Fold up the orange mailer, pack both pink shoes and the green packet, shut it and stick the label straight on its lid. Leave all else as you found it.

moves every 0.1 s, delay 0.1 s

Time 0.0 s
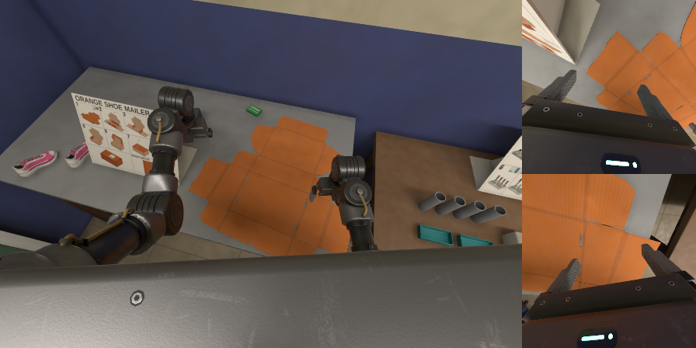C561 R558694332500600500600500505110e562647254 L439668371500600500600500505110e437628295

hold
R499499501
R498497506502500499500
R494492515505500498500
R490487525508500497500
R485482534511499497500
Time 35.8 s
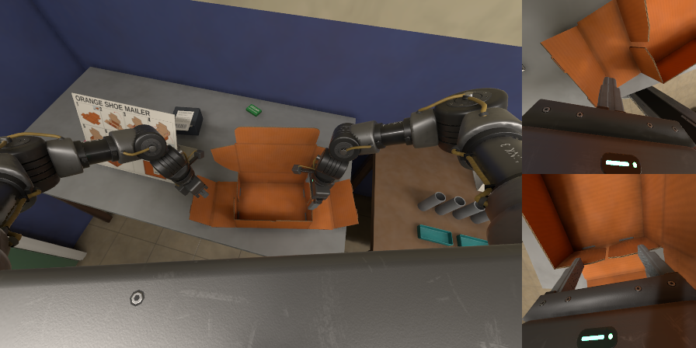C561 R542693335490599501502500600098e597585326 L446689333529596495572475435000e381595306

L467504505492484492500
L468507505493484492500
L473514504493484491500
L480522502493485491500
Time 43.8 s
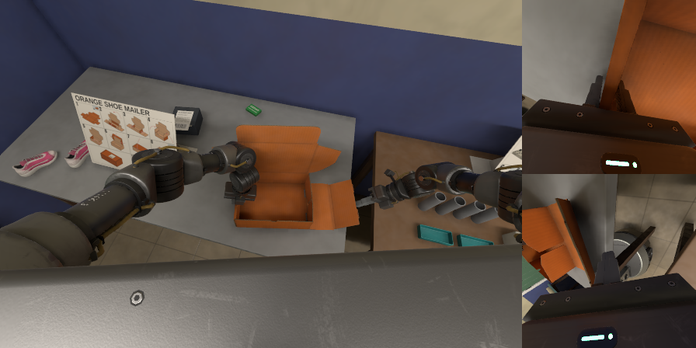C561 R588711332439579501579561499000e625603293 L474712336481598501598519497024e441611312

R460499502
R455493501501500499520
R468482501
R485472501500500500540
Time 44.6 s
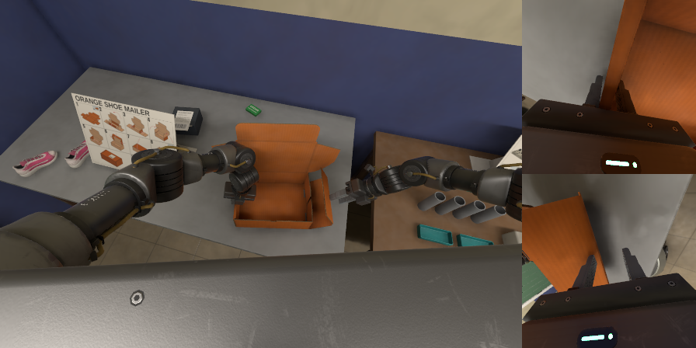C561 R565698333439579502579561498055e629598293 L473712336480598501598520497024e441611312

R466494501
R469498501
R481501501
hold
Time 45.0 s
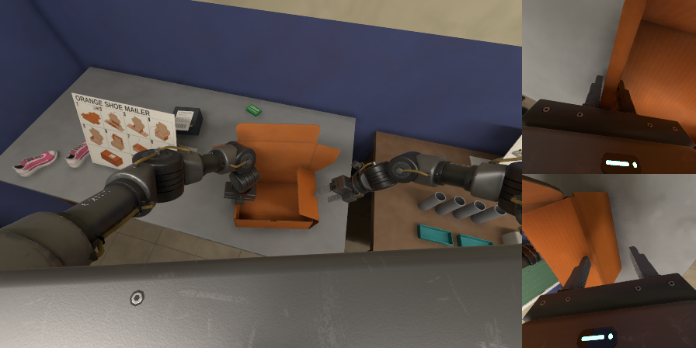C561 R552694334438579503579562498070e627598296 L474712336480598501598520497024e442611312

hold
hold
hold
R485495501499500499480
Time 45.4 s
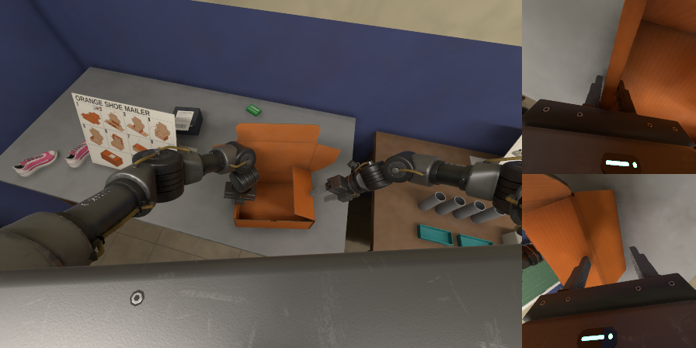C561 R550694334438578502578562498070e626599297 L473712336480598501598520497024e441611312

R469490501499500498494
R468499502500500493500
R478515501500500487496
R487522501499500483500e470506523
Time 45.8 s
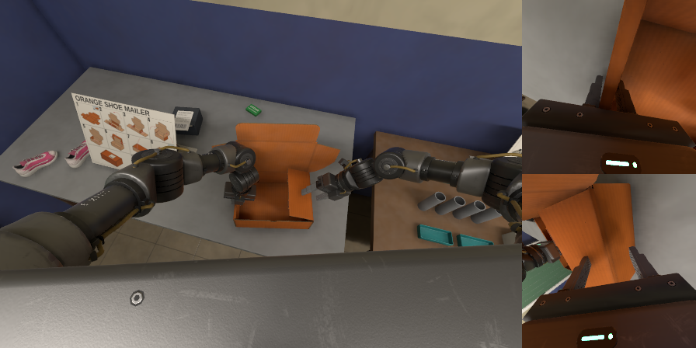C561 R539693334443582502582557497069e619602302 L473712336480598501598520497024e441611312

R493522501499500481500
R499519501499500480500
R502516500499500480476
R505512500500500481500
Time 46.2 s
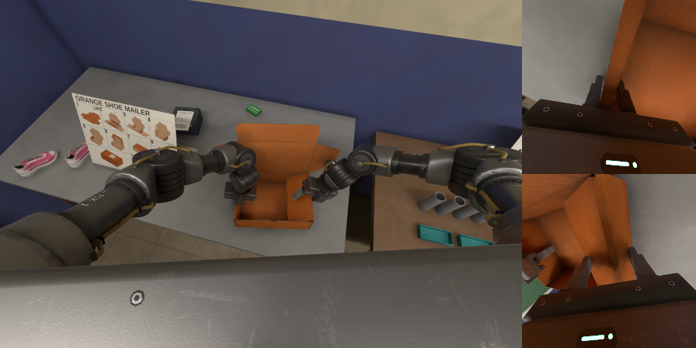C561 R537701334468595501595532497065e605604311 L474712336480598501598520497024e442611312

R506510501500500481500
R504512500499500481500
R502514501499500481493
R509515500499500481494
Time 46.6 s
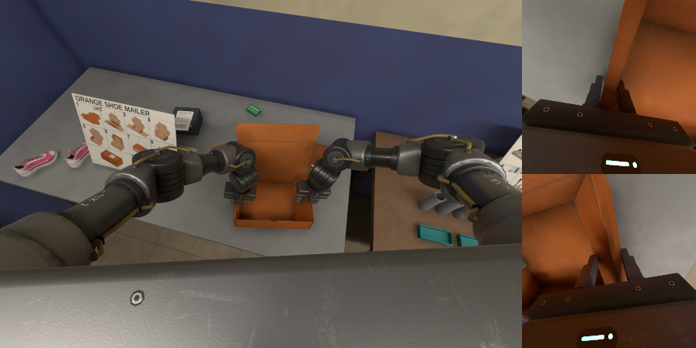C561 R538705334492600501600508497042e594605316 L473712336480598501598520497024e441611312

R513514500499500482491
R514512499499500486500
R512507499499500491491e482502503
R508505499500500495500e491500503
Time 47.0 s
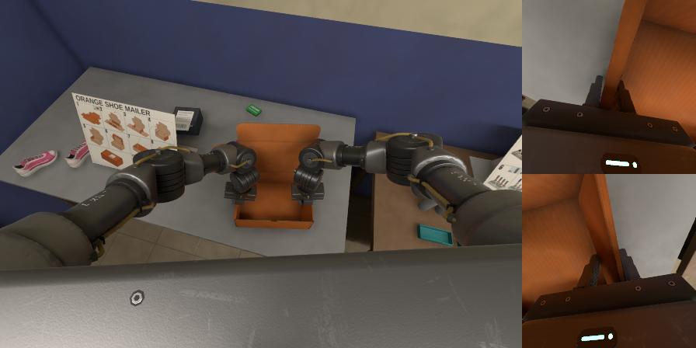C561 R543710334516599500599484497036e580607320 L474712336480598501598520497024e442611312

R506503500
hold
hold
R502502500499500499490
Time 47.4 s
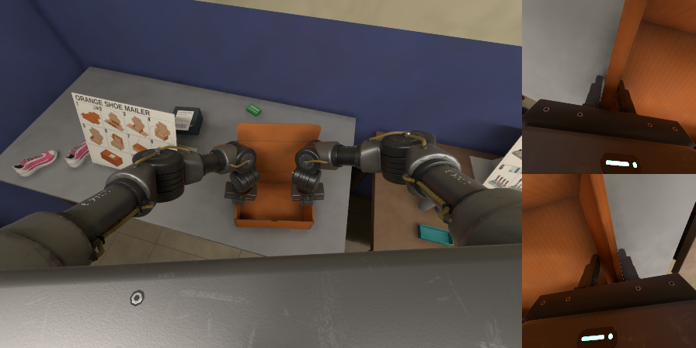C561 R544710334520598500598480497032e578607320 L474712336481598501598520497024e442611312

R502502500499500498490
R501501500499500498490
R500501500499500498490
R500503500
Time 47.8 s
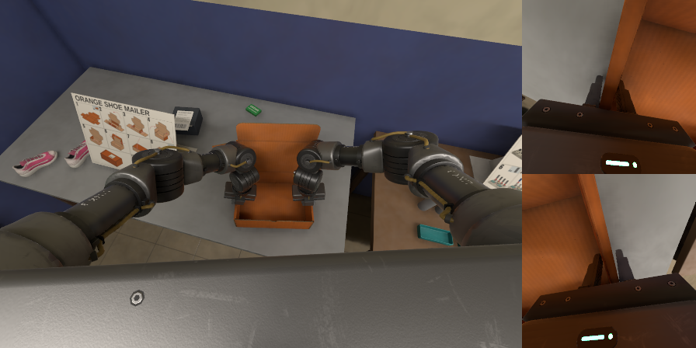C561 R544710334519598500598481497025e579607320 L473712336481598501598519497024e441611312

R500507500
R500512500
R500518500
R500519499499500496509
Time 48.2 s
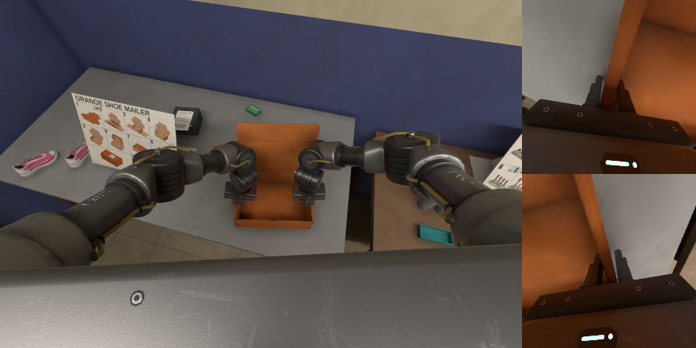C561 R544711335517598500598483497022e579607320 L474712336480598501598520497024e442611313

R500517499
hold
hold
hold
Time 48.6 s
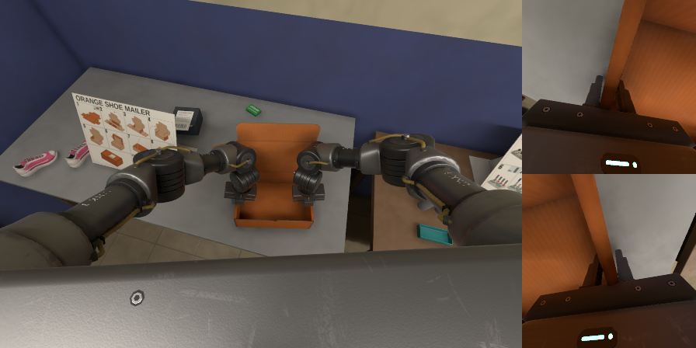C561 R545713335519598499598481497024e578608320 L474712336480598501598520497024e442611313

hold
hold
R500504500500500499516 L501498500500500494500
R500494501500499500500 L504491500499500488490
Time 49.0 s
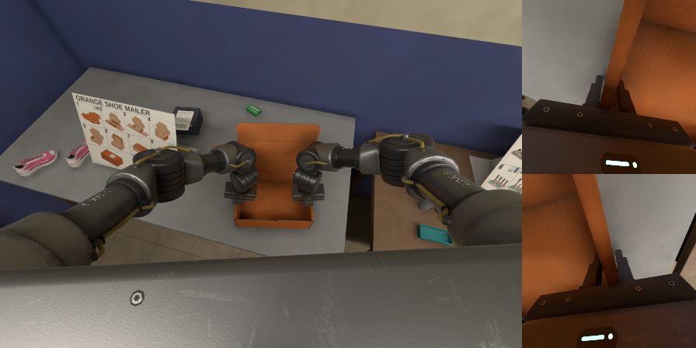C561 R545713335520598500598480497024e577608320 L474712337480598501598520497024e442611313

R498475501500499505500 L505486501499499486500
R496457500500500512500 L504485501500500488488
R498447499500500514500e545470503 L502490499500500493500
R499446495500500513500e541470501
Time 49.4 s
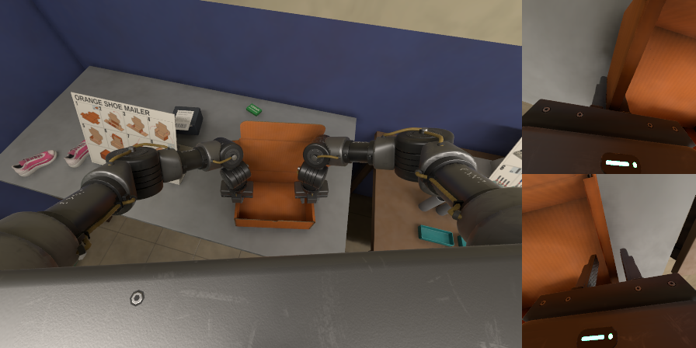C561 R544702334511599500599489498040e588603319 L476707335498600500600502497010e428610312

R497455480500496514500e543479492 L501500502500502499500
R495466463500490515500e545489483 L500501506500505499497
R495477451502478513500e538496480 L501500511500509499500
R495484449504465509532 L503499513500512500500
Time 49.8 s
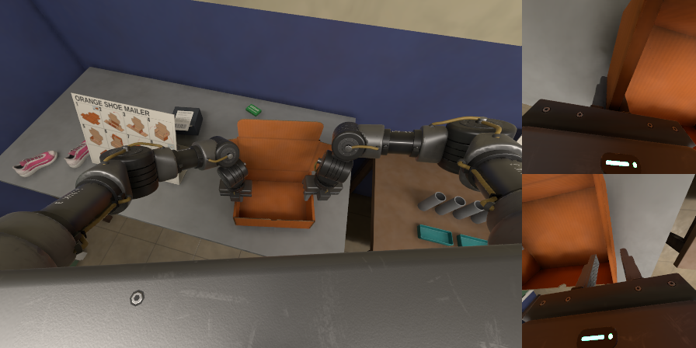C561 R542682323489599501599511509040e609594315 L476707337500600500600500492009e427609313

R495490463504456504500 L504499513500512500500
R495492480504452501500 L504500514500512499500
R494493489504451500500 L504500515500513499500
R493493491504452501500e492493509 L504500516500513499500
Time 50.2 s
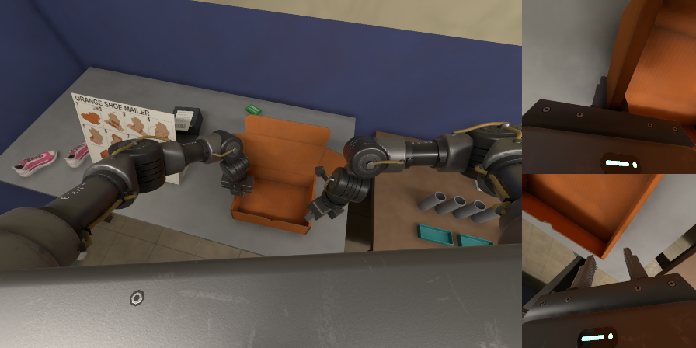C561 R540678311484599499578514561058e610593315 L477706343500600500597500476009e431607316

R494493491505452501500e492493509 L507500514500513499500
R496493490505451502500e491492509 L507500513501513500500
R495494489504452502500 L508499512501512500500
R495494490504452502500 L508499512500511499500
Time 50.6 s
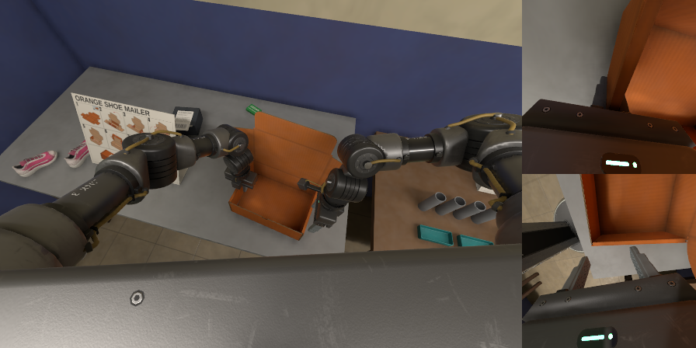C561 R538675307484599494517508598072e607590318 L480707349499600500590500457009e440604317

R494493491504451503500 L507500510500509499500
R494493492504455503500 L504500507500507499526
R497496494502472502500 L502499503
hold
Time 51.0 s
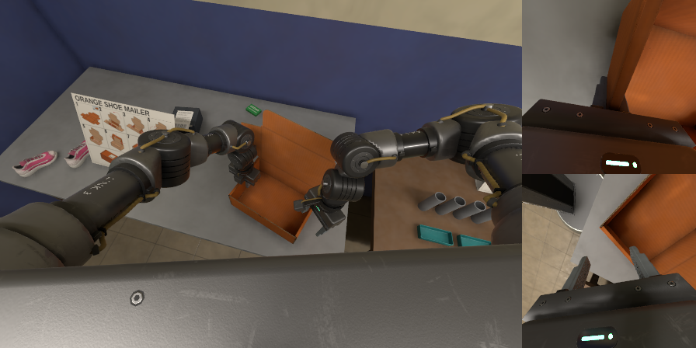C561 R536672303486599490449502586072e603589321 L483707353500600500583500444009e447602317

L501500500500500500500
L500500500
hold
L499497500
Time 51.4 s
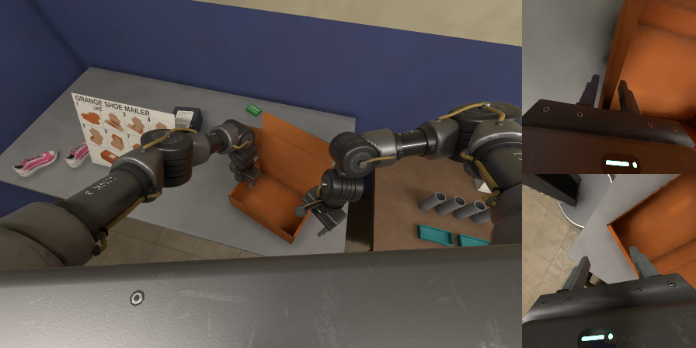C561 R535672302487598489441501581072e602589322 L483706353500600500582500443035e448602317

L500481500
L500462499
L499453499e471475517
L497454495500502499540e473474516
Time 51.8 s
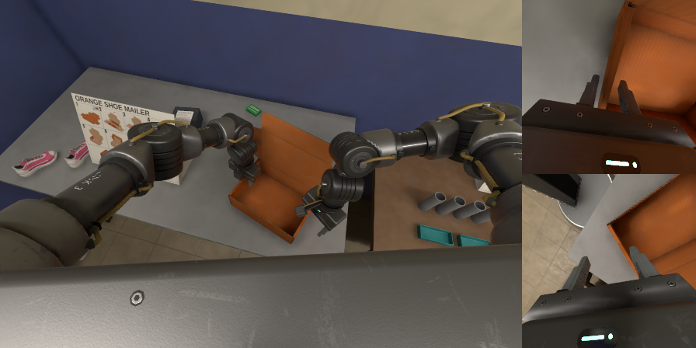C561 R535672302487598489441501581072e602589322 L483698353500600500582500443035e441598320

R500500500 L494461484501512497540e462483509
L490470472504523495540e451490503
L487482463506528494540
L484491457506529494535
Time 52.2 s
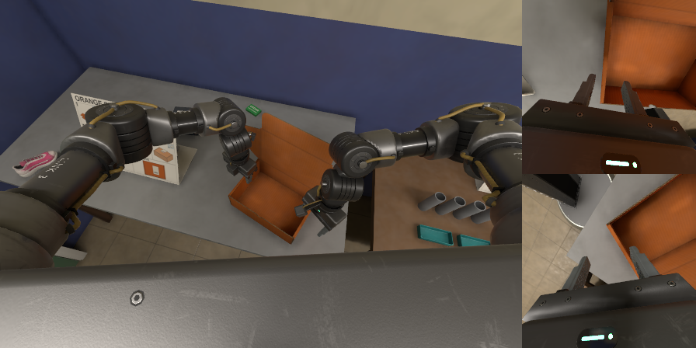C561 R535672302486598489441501581072e602589322 L480681347504600503572499430055e424591324

L484496455506529495500
L485496455507530496500
L486495456508529496500
L487495460509526496500
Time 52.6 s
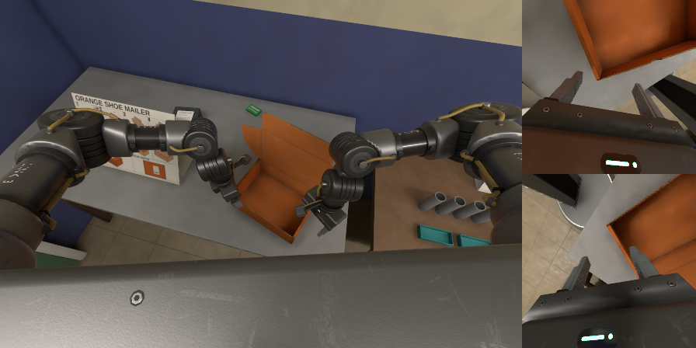C561 R536672302487598489441501581072e602589322 L474678328515598510535504406090e406592320

L491498474505516498500
L496500491501506499500
L500500499e500497501
hold
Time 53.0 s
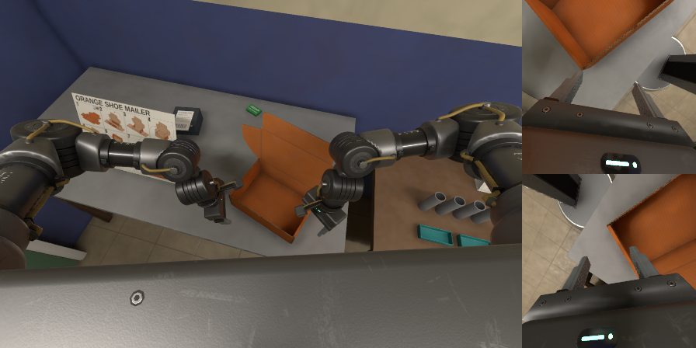C561 R536672302487598489441501581072e603589322 L470677317521597514510512401090e396593316

hold
B500500501
B500500510
B500500525
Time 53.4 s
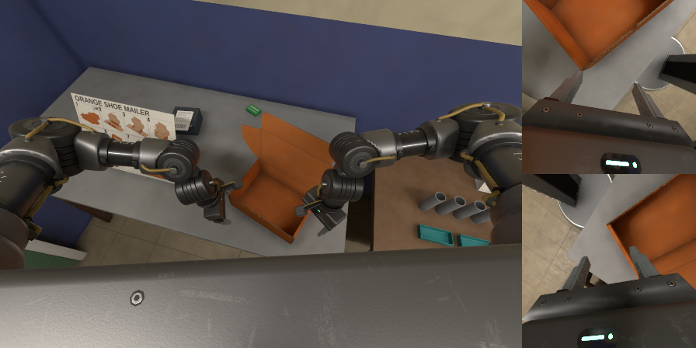C561 R535672302487598489441501581072e601589323 L470677317521597513510511401090e395592316

B500500543
R498500501 B500500555
B500500564
L498500500 B500500564
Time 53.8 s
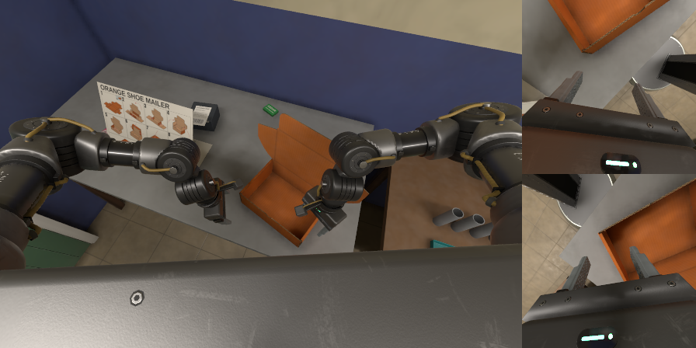C561 R535672302486598489441501581072e602589322 L470677317521597513510511401090e396592316

L499500499 B500500560
B500500550
R501500499 B500500535
B500500519
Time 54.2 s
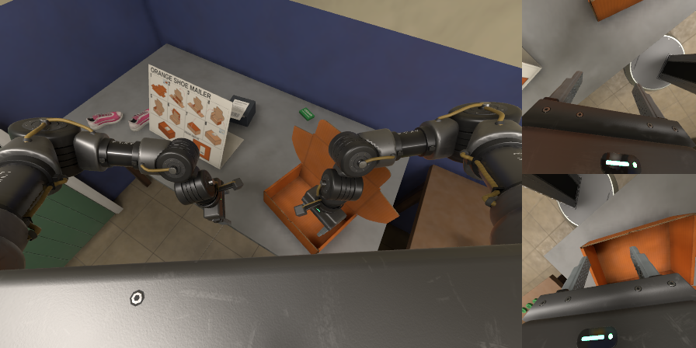C561 R536672302487598489441501581072e603589322 L470677317521597513511511401090e396592316

L502500501
R502500500 B500500500
B500500502
B500500504
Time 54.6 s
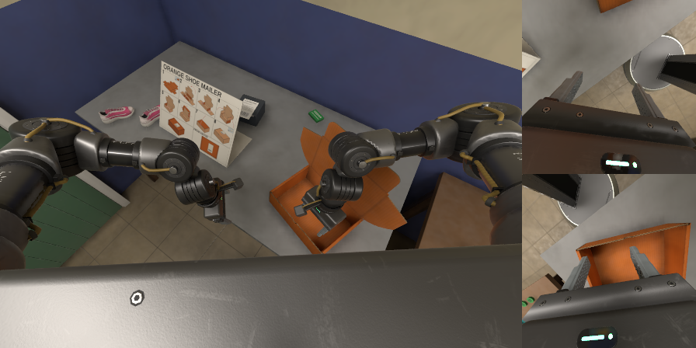C561 R535672302487598489441501581072e602589322 L470677317521597513511511401090e396592316

B500500506
B500500508
B500500510
B500500511
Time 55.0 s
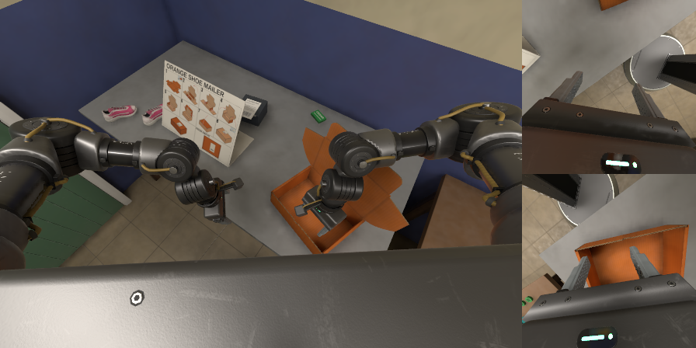C561 R536672302487598489441501581072e602589322 L470677317521597513511511401090e396592316

B500500511
B500500512
B500500513
B500500515
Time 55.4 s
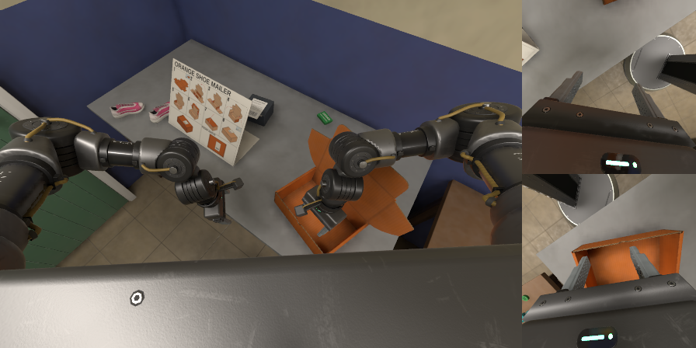C561 R535672302487598489441501581072e602589322 L470677317521597513511511401090e396592316

B500500516
B500500516
B500500516
B500500517
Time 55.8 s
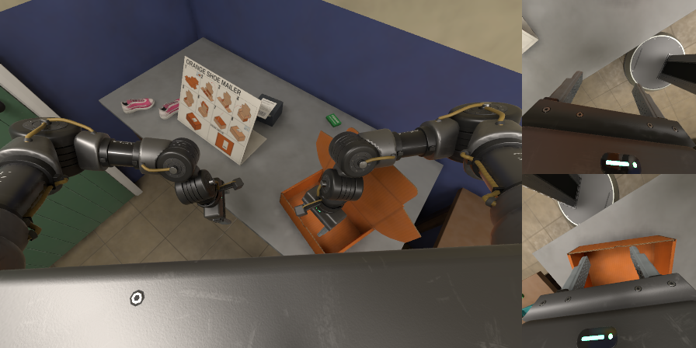C561 R535672302487598489441501581072e602589322 L470677317521597513511511401090e396592316

B500500517
B500500517
B500500518
B500500518
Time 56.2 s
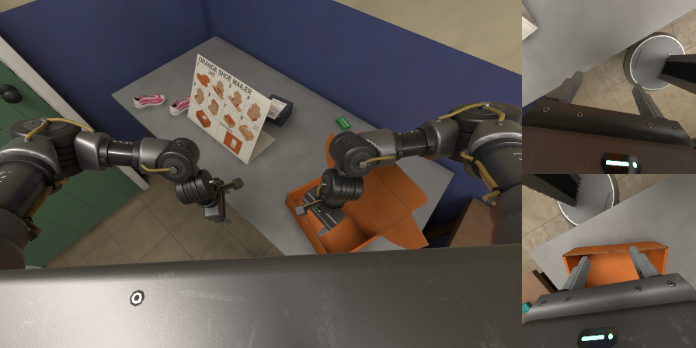C561 R535672302487598489441501581072e602589322 L470677317521597513511511401090e396592316

B500500517
B500500516
B500500516
B500500516
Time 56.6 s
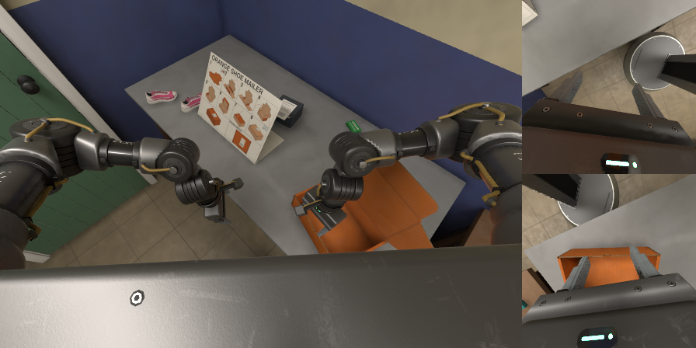C561 R535672302487598489441501581072e602589322 L470677317521597513511511401090e396592316

B500500515
B500500514
B500500513
B500500512
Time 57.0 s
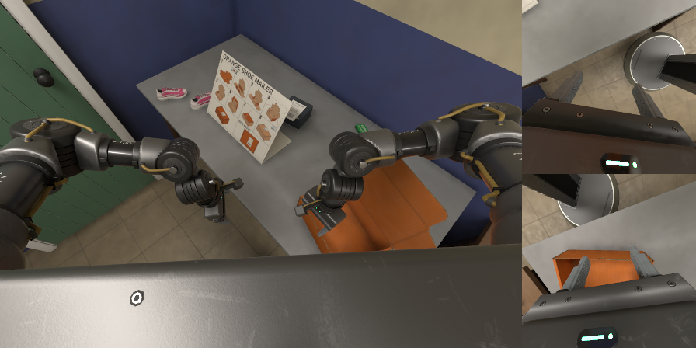C561 R535672302487598489441501581072e602589322 L470677317521597513511511401090e396592316

B500500511
B500500510
B500500508
B500500507
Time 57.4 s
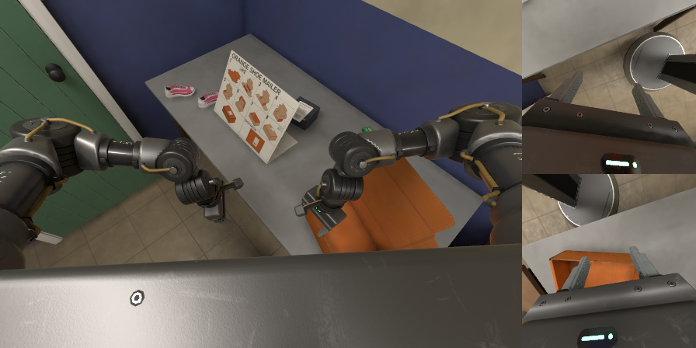C561 R535672302487598489441501581072e602589322 L470677317521597513511511401090e396592316

B500500505
B500500504
hold
hold
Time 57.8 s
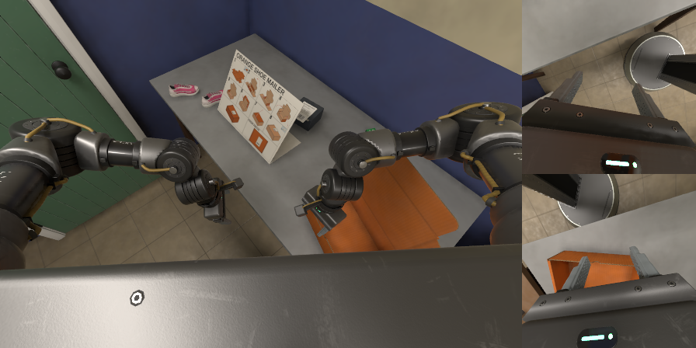C561 R535672302487598489441501581072e602589322 L470677317521597513511511401090e396592316

hold
hold
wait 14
B496500500
B485500500
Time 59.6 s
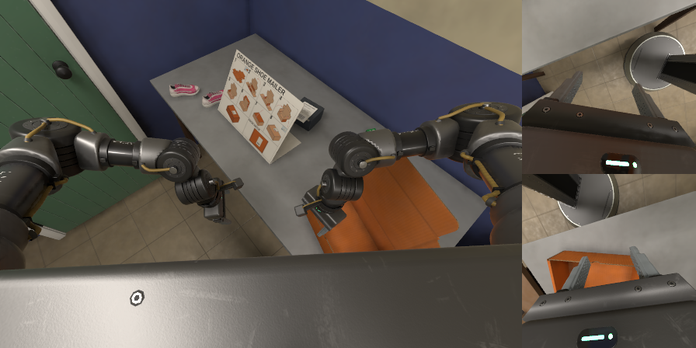C561 R535672302487598489441501581072e602589322 L470677317521597513511511401090e396592316

B470500500
B457500500
B449500501
B445500501
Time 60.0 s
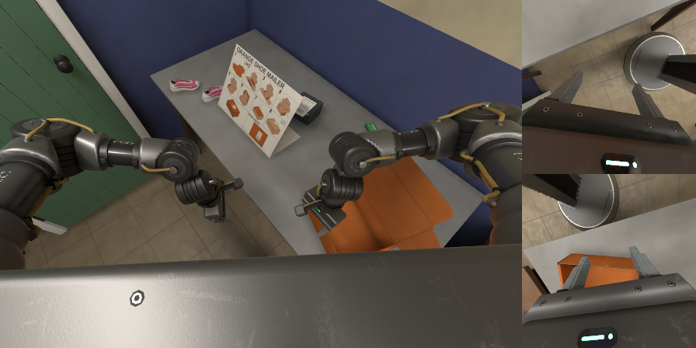C561 R536672301487598488441502581072e602588319 L470677316521597512511510401090e396592314

B447500501
B454500500
B466500500
B480500500
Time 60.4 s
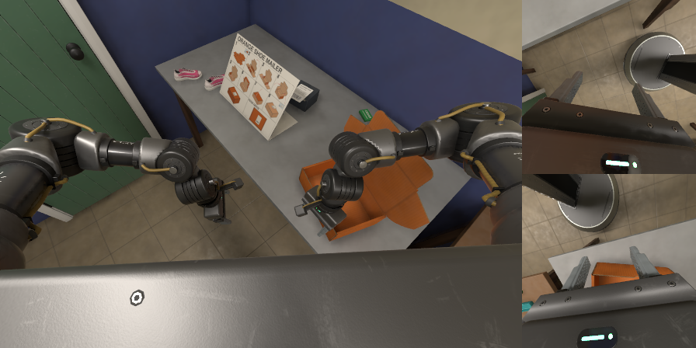C561 R535672303487599489441501581072e602589324 L470677318521597514511512401090e396592318

B494500502
B500500509
B501500521
B501500533
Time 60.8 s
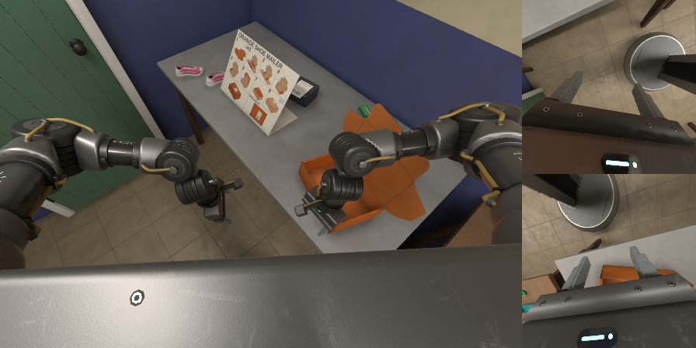C561 R535672302486598489441501581072e601589323 L470677317521597513511511401090e395592315

R498499498 L498499498 B500500543
B499500551
B500500559
L500500500 B500500566
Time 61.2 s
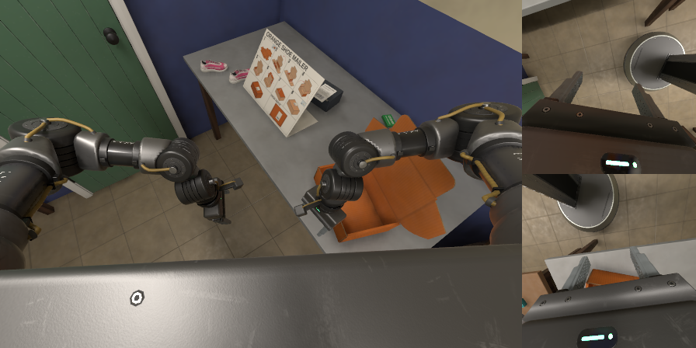C561 R535672302487598489441501581072e602589322 L470677317521597513511511401090e396592316

B500500572
R499500501 L499500500 B500500575
B500500578
B500500578
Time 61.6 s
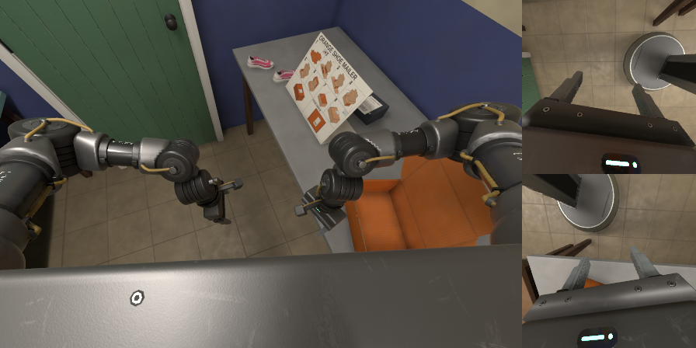C561 R535672302486598489441501581072e601589321 L470677317521597513511511401090e395592316

B500500576
B500500572
B500500567
B500500560
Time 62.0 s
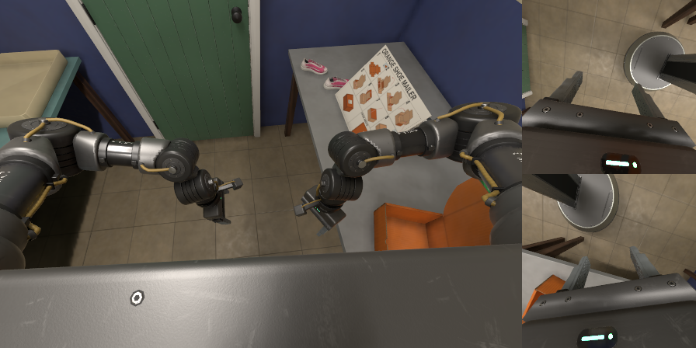C561 R535672302487598489441501581072e602589322 L470677317521597513511511401090e396592316

R501500499 B500500553
B500500544
L501500500 B500500533
B500500523
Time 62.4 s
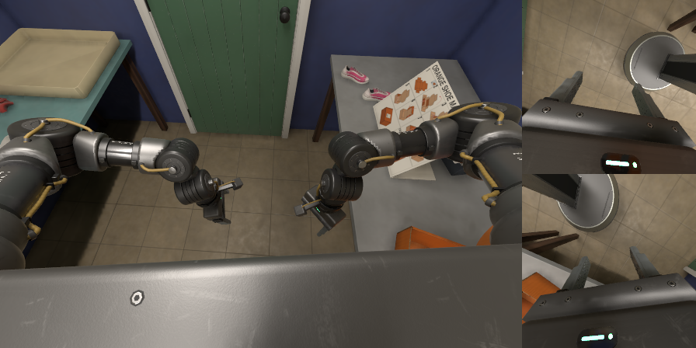C561 R535672302487598489441501581072e602589322 L470677317521597513511511401090e396592316

B500500511
R502500500 L502500500 B502500502
B506500497
B511500493
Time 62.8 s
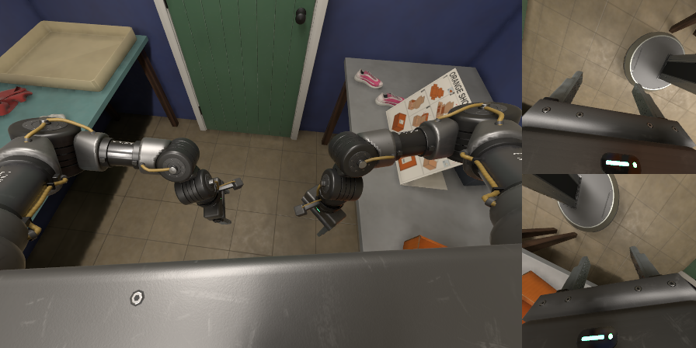C561 R536672302487598489441501581072e602589322 L470677317521597513511511401090e396592316

B517500490
B523500487
B529500485
R500500501 B534499482
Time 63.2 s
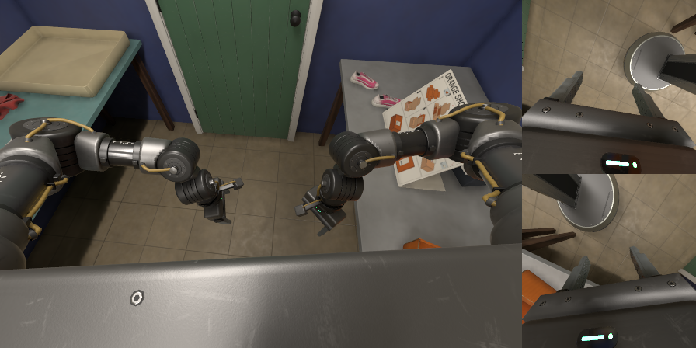C561 R536672303487599489441501581072e602589323 L470677318521597513511511401090e396592317

B539499480
B543499479
B548499477
B552499474
